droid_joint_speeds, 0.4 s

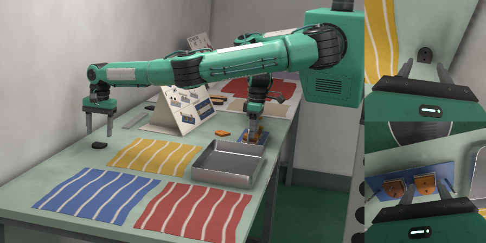R joints 77 13 -107 126 -113 82 -70, 313 17 53, 1 1 -100, -11 99 0, 59. L joints 76 27 -84 43 -98 80 -67, 786 329 53, 0 -1 -100, 99 12 0, 65. Torso joints 659. Base. Camera -162 1934 614, 36 -90 -26, -92 -38 6

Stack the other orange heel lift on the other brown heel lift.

[0.16, 0.13, 0.20, 0.07, 0.25, 0.08, 0.06, 0.43, 0.00, 0.00, 0.00, 0.00, 0.00, 0.00, 0.00, 0.41, 0.000, 0.000, 0.000, 0.000]
